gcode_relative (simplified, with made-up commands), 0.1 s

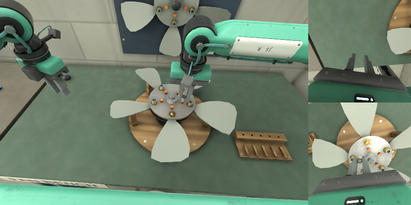R 470 -84 170, 0 0 -100, 9 100 0, 16. L 442 323 205, 0 0 -100, -29 -96 0, 26. Base. Head 3 50. Camera 132 5 533, 64 3 -77, 5 -100 0

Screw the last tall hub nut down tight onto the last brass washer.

T1 G91 G1 X-10.2 Y11.3 Z0.1 A-0.2 B0.4 C9.3 S0.5
